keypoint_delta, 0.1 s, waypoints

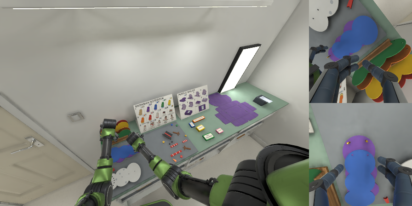R -167 890 426, 1 100 -1, 39 -1 -92, 80, tips 0 -49 145, 12 48 147, -12 48 147. L -318 788 436, 13 99 2, -90 11 43, 7, tips 0 13 146, 12 -12 146, -12 -11 146. Base. Camera 1819, 0 68 73, 100 0 0

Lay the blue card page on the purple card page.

R500500500498500505501500496t500500500i500500500m500500500 L493506519490497523468505510t500499499i500500500m500500500 B500501500
